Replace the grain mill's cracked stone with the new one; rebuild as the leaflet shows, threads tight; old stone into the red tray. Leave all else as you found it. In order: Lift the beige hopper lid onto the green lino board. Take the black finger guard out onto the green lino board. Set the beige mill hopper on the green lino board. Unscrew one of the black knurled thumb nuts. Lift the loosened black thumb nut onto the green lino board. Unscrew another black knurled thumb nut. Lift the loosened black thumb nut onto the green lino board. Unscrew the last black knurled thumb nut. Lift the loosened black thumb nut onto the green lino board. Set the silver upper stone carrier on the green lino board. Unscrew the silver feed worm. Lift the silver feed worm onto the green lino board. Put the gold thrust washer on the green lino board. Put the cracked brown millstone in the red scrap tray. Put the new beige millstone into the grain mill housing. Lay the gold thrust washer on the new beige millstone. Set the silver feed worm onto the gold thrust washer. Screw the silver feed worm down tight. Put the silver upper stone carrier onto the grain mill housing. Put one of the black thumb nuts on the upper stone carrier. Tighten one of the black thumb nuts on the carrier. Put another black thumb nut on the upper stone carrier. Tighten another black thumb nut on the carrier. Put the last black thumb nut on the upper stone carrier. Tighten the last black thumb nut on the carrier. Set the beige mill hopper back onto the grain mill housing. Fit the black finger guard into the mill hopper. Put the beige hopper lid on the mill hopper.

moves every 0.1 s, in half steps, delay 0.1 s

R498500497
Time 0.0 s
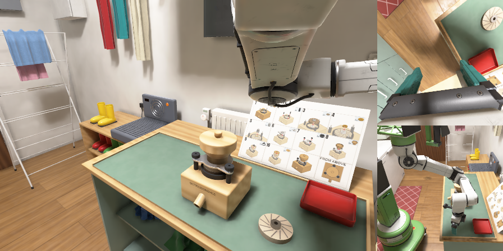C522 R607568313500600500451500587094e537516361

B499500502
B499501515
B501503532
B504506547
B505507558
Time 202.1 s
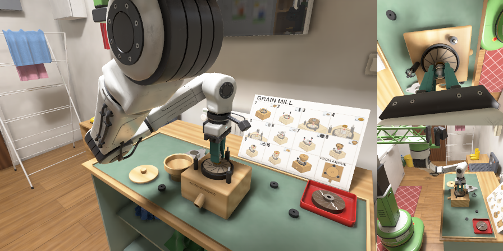C522 R519589397500600500434500425025e439552372

R499500498500610500500
R499500498500622500500e507440552
R499500498500622500500
R499500498500622500500
R499500498500622500500e519450546
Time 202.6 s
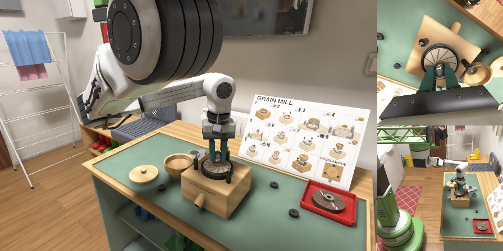C522 R520589397500600500402500521025e434535381

R499500498500622500500
R499500498501620502500
R499500498501618502500
R499500498500614500500
R499500498500614500500
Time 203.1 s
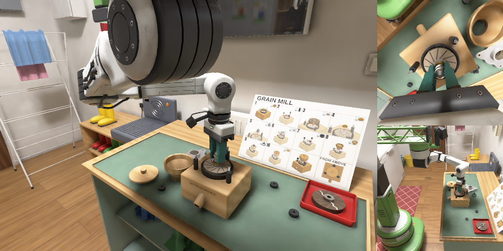C522 R520589397500600500473500596025e434522388

R499500498500618500500
R499500498500622500500
R499500498502622499500
R499500498502618499500
R499500498500614500500e532494523
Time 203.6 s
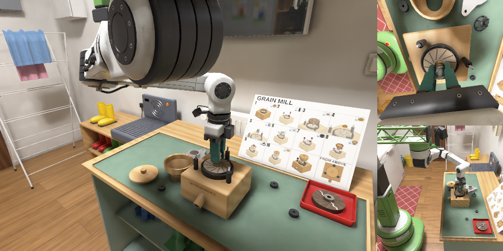C522 R520589397500600500573500569025e435512392

R499500498500612500500e529508518
R499500498502612499500
R499500498502610499500e529502518
R499500498500610500500e526514515
R499500498500606500500e528520514
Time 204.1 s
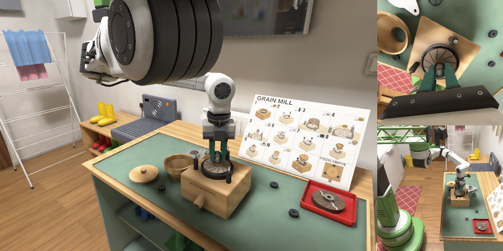C522 R519589397500600500597500475025e435509392

R499500498502594499500e528516514
R499500498502574499510e527522512
R499500498500540500509
hold
hold
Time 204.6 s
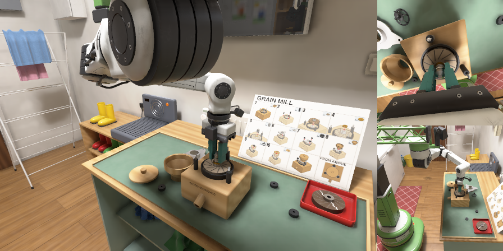C522 R519589397500600500571500429025e435510392

R499500498502500499500
hold
R499500498500490500500
R499500498500464500500
R499500498500432500500
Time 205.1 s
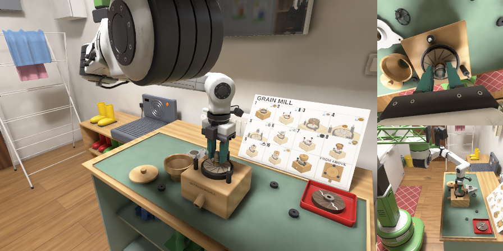C522 R520589397500600500578500437034e435511392

R498500497500404500500
R498502497500386500500
R499502498500380500500
R499500498500378500500
R499500498500378500500
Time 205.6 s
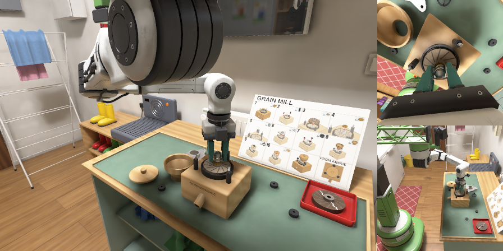C522 R519589397500600500595500532034e434523387

R498500497500378500500
R499500498500378500500
R499500498500378500500
R499500498500378500500
R498500497500378500500
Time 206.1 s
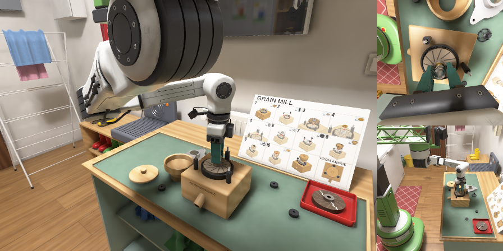C522 R519589397500600500513500599034e434538380

R498502497501378502500
R499502498501378502500
R500500497500378500500
R499500498500378500500e548556484
R499500498500380500500
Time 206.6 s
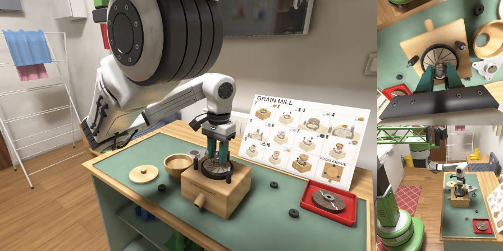C522 R520589397500600500417500556034e440554371

R499500498500380500500e552550483
R498502497500378500500e541532494
R498502497500378500500e527510510
R498500497500378500500e522500519
R499500498500384500500e520496520
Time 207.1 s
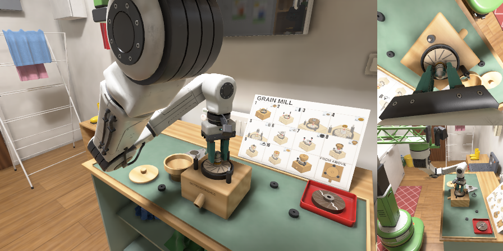C522 R520590397500600500413500451034e444561366

R499500498500400500500e520496520
R499500498500426500483e518496521
R498500497500460500500
hold
hold
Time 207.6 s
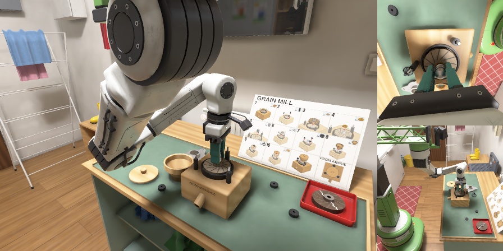C522 R520589397500600500452500412025e445561367

hold
hold
hold
R499500498502500499490
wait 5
R499500498502532499500e491448552
R499500498502564499500e468396584
R497500500500584500500e476390585
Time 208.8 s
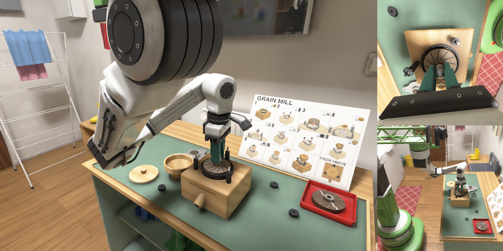C522 R520589397500600500439500420024e439551373

R497500500501594502500
R497500500501606502500e512442553
R497500500501614502500
R499500498503620500500
R499500498502620499500e520450543
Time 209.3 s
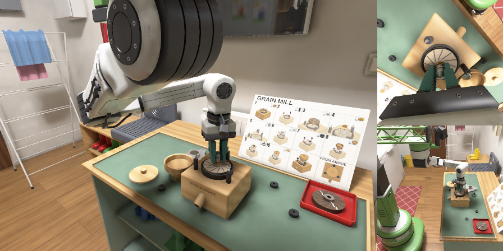C522 R519590397500600500400500501024e434533383

R499500498502618499500
R499500498502614499500e528470534
R499500498502612499500
R499500498502616499500
R499500498502620499500
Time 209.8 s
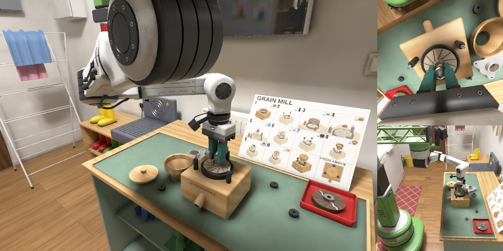C522 R519590397500600500452500588024e434521388

R499500498502620499500
R499500498502620499500
R499500498502620499500
R499500498500612500500
R499500498500596500500e529506518
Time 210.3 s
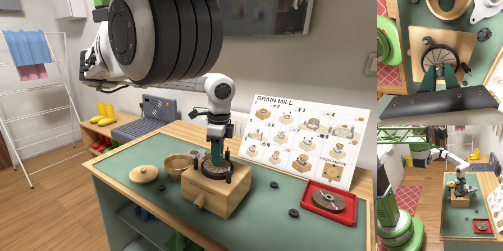C522 R519590397500600500555500583024e435511392

R499500498500582500500
R499500498500574500500
R499500498500574500500e526514515
R499500498500574500500e524532509
R499500498500574500500
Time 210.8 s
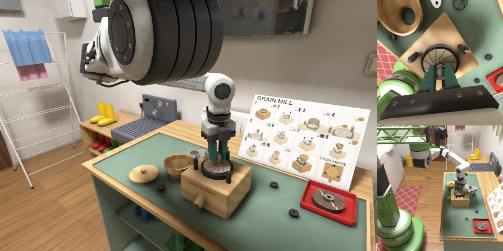C522 R519590397500600500597500525024e435511392

R498500497500574500500
R498500497500496500500
hold
R498500497500480500500
hold
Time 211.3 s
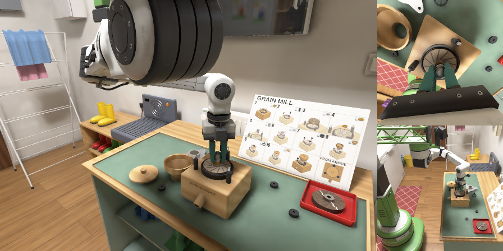C522 R519590397500600500600500506024e435512392

hold
R498500497500500500500
hold
hold
hold
hold
R498500497500500500516
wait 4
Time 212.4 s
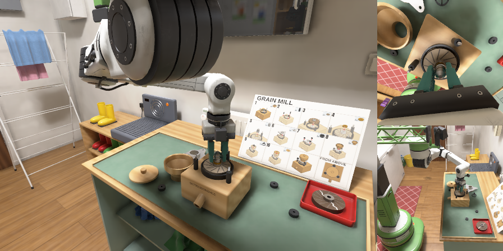C522 R519590397500600500600500506039e435512391

hold
R499490498
R499474498
R500450497500498500500e524506515
R499426498e521508512
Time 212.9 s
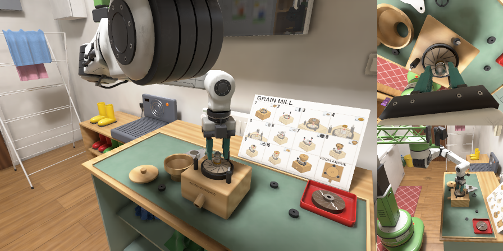C522 R519584397500600500600500506040e434510391

R494430515500490500528e520500513
R484458545500472500500
R476492568500444500500
R473514578500414500500
R471528582500394500500
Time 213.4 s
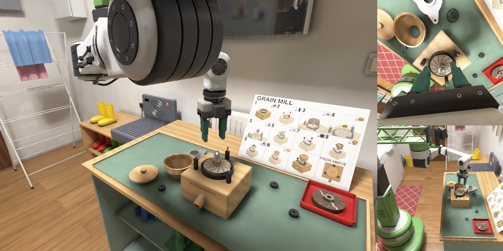C522 R516576409500600500590500544059e431510389

R470534580500388500500e528542511
R472538579503390500500e536542515
R473540578503390500500e544544519
R475544576500390500500e548546521
R474546575502388499500e555546524
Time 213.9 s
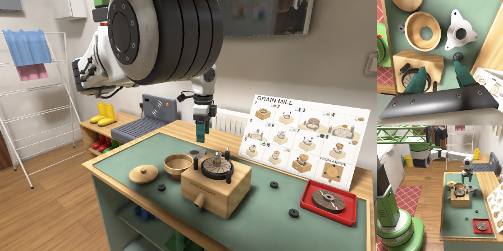C522 R509586431500600499510501600068e433519388

R474548572503388500500e558544524
R474548572503390500500
R476556568500402500500
R479564558500424500500
R486560541503452500500
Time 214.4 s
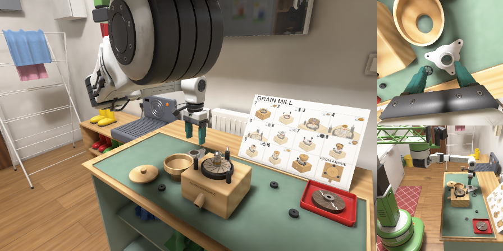C522 R503600450500600499427501569068e440529389

R493542518503478500500
R498522504
R499510498
R499504498
hold
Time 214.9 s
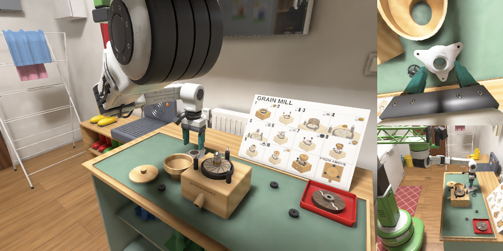C522 R502607452500600500421500561068e443533389

hold
hold
R500518497502502499500
R502538496
R502550496e554520519
R500546497
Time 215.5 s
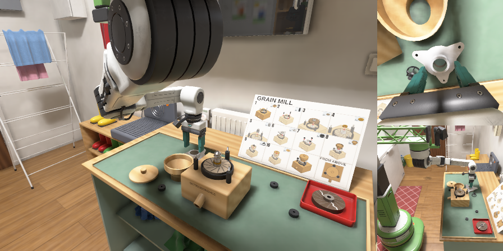C522 R502612452500600500422500562068e444535388

R499530498
R500514497500500500475
hold
hold
R498500497
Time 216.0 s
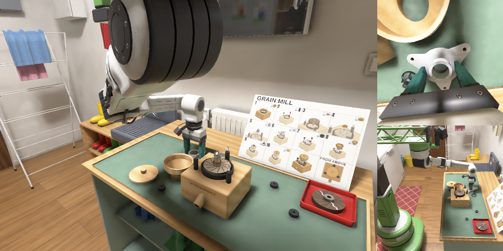C522 R502618452500600500422500562067e446537388

hold
hold
hold
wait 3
R499488496
R499474496
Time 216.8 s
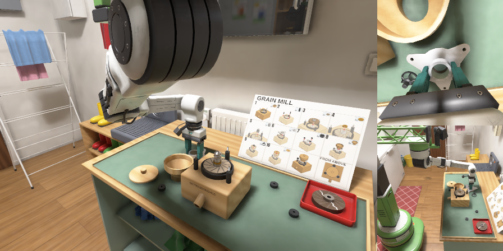C522 R502618452499600500422500562052e445537388

R499454498
R500438497
R504420485
R509406468e508468521
R516398445e500466517
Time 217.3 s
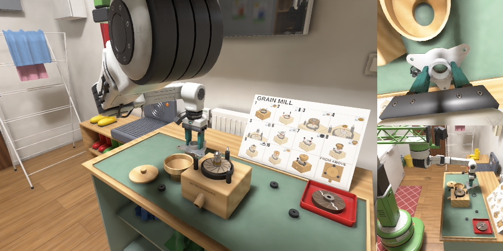C522 R503601449500600500422499562052e440530388

R522400423e500470513
R528408407499502498500e503478510
R530414397e506484511
R533424390e514490515
R533430388e522492519
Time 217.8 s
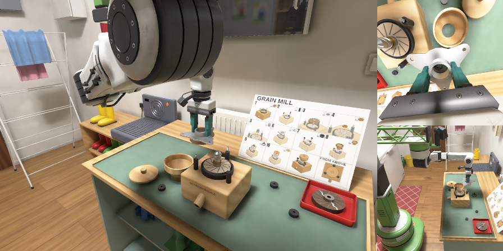C522 R510577426500600501422500563052e432523386

R537442382e528484527
R537454382e534470535
R531482394e537486532
R525512416
R514542452
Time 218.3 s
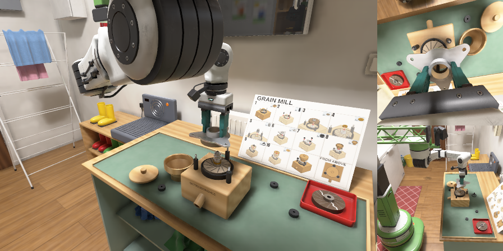C522 R519570399500600501422500563052e433519388

R506556481
R499550496
R499534498
R499516498
R498506497
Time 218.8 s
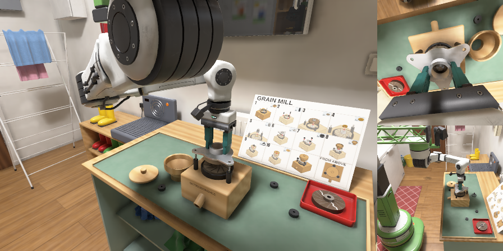C522 R519581397500600500422500563052e434526386

hold
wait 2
R502500499
R502504499
R500508500
R497508500
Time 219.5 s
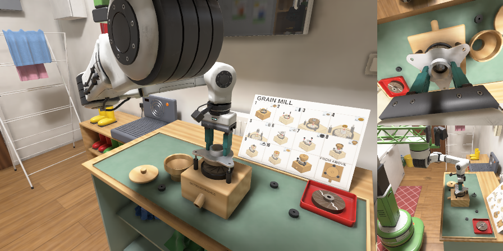C522 R520582397500600500422500563052e434527386

R499508498
R499508498
R499510498
R498510497
R498508497
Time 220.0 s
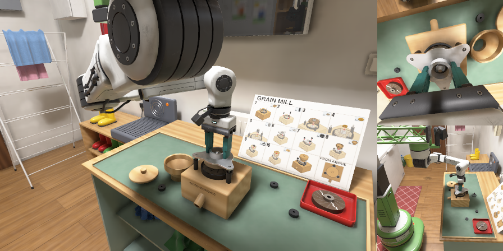C522 R520585397500600500422500563052e434528385

R499508498
R499508498
R499508498
R499506498
hold
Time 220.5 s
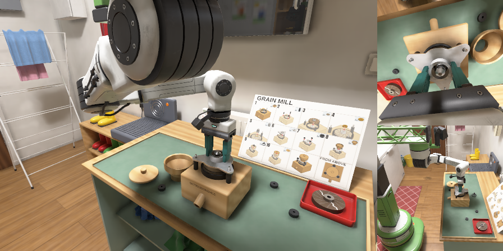C522 R520588397500600500422500563052e434529385

hold
R499500498
R499500498500500500516
hold
hold
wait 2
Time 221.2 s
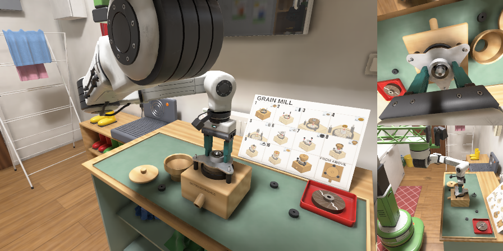C522 R520588397500600500422500562067e434529385

R499500496
R499498496
R498490497e526496521
R499478498
R499456498
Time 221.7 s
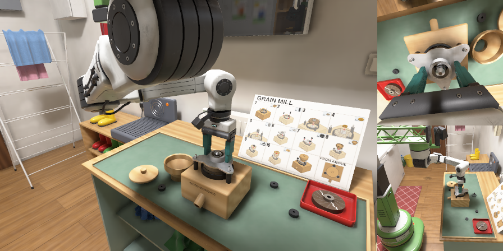C522 R520585397500600500422500563068e434527385

R502438496500500500472
R525446486
R552468473
R582502459e608520557
R600530450e627534552
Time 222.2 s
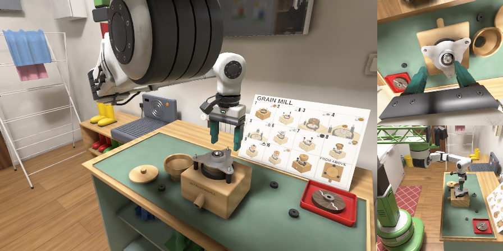C522 R530576392500600500422499563060e444525393

R608550447e636546541
R605556446e632550526
R600562447e630550513
R600568450e626550501
R598574451e620550490
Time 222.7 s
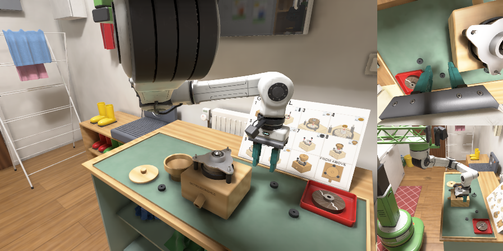C522 R557591379499600500422499563040e475536399

R592576453500498497500e611548481
R574576462e589544476
R554572472e568538474
R528556484
R508534494
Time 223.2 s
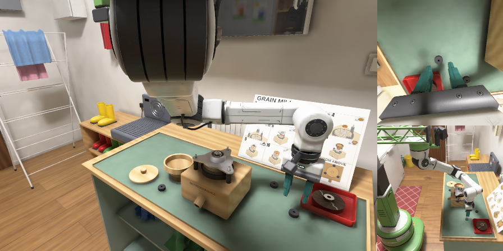C522 R575610370500600500421500562040e494545394

R500516500
R499508498
hold
R499500498
hold
hold
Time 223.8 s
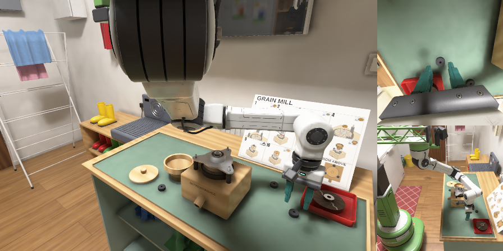C522 R575612370500600500421500562040e493546393

hold
R498520497
R496540495
R495550496
R496546498
R498532497
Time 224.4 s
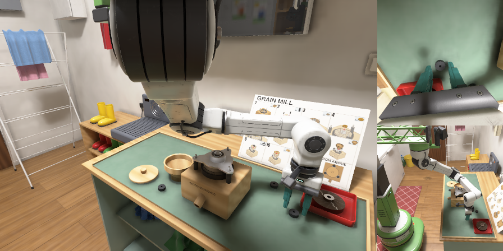C522 R574620370500600500421500562040e492550391

R499514498500502500478
R499504498
R499500496500500500500
hold
hold
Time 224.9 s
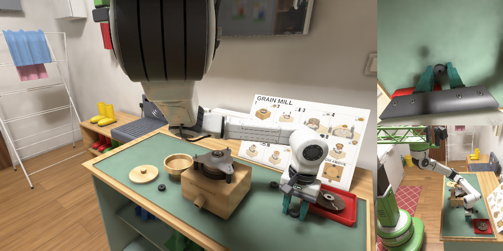C522 R574623370500600500422500562026e492551390

R499500498
hold
hold
R499490498500500500490e520494503
R494476499500496500500
R477446502500480500500
